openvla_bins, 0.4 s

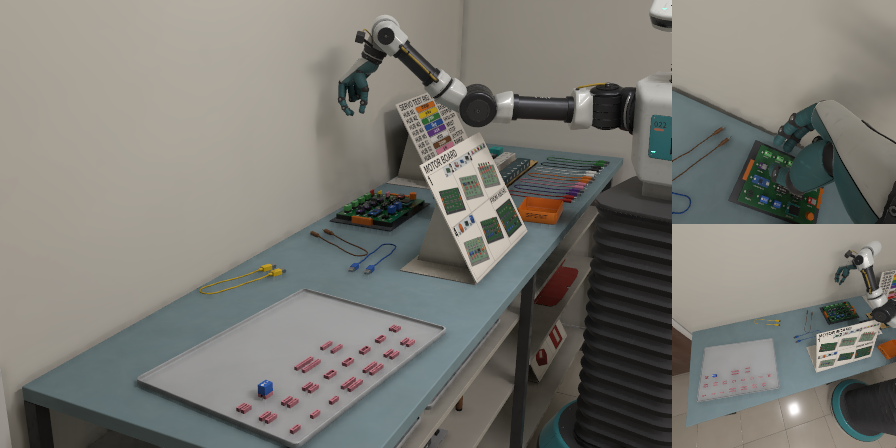R 52 -307 2186, 9 100 3, -83 6 55, 21, tips 15 28 124, 24 65 126, 6 64 125, -10 41 66, -21 39 59. Base. Camera 722, 0 -95 -31

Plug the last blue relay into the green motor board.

128 128 128 128 128 128 56 128 128 128 128 128 128 128 128 128 128 128 128 128 128 128 187 145 135
